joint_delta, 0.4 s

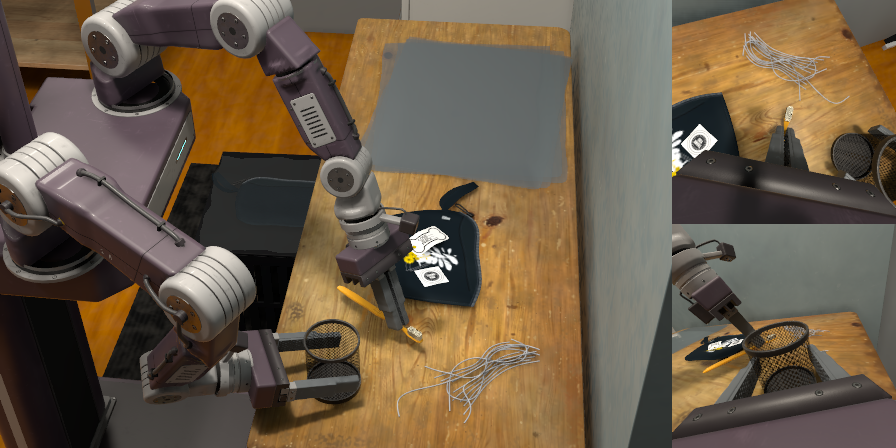R joints 28 92 123 128 98 -27, 441 -160 46, 88 41 -22, 42 -91 0, 79. L joints -27 61 90 22 8 150, 514 -57 39, 31 -22 -93, -57 -82 0, 4. Torso joints 623. Camera 627 -1179 1210, -13 74 -65, 99 15 -3

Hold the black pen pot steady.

R500500499500500500496 L500466512451522550496
